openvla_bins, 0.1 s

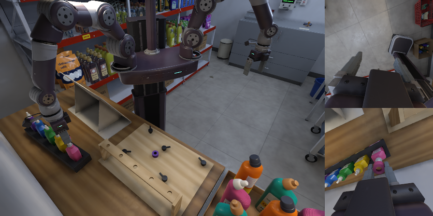R -416 128 758, 0 77 64, 66 48 -58, 33. L 512 -208 994, -1 77 64, -93 22 -29, 94. Base. Camera 762, 1 -77 -64

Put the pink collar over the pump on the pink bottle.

128 134 133 128 128 128 61 128 128 128 128 128 128 255 128 128 128
